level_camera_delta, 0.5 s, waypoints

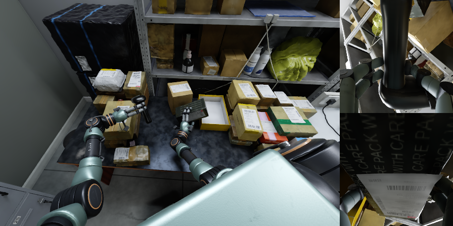R 140 697 554, 41 -3 91, -44 -88 17, 84, tips 0 -51 145, 12 50 147, -12 49 147. L -149 533 479, 81 6 58, -47 65 59, 41, tips 0 30 146, 12 -28 147, -12 -28 147. Camera 1571, 0 78 63, 100 0 0

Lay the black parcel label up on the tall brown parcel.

R511425499511448469485t500517500i500484500m500484499 L500500500500500500485t500495499i500503500m500502500
